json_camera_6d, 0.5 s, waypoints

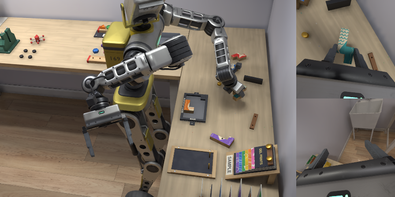R -111 147 1033, 31 90 -30, -95 27 -16, 110. L 445 -33 1680, 49 37 79, 58 54 -61, 48. Base. Camera 1250, -7 -72 -69
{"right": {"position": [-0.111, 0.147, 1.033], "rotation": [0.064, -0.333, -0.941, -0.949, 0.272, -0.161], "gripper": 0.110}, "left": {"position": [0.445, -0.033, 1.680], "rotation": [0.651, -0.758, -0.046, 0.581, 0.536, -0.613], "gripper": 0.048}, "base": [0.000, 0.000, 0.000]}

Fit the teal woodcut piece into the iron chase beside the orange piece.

{"right": {"position": [-0.111, 0.147, 1.033], "rotation": [0.064, -0.334, -0.941, -0.949, 0.272, -0.161], "gripper": 0.110}, "left": {"position": [0.412, -0.037, 1.680], "rotation": [0.782, -0.567, -0.258, 0.245, 0.660, -0.710], "gripper": 0.038}, "base": [0.000, 0.000, 0.000]}
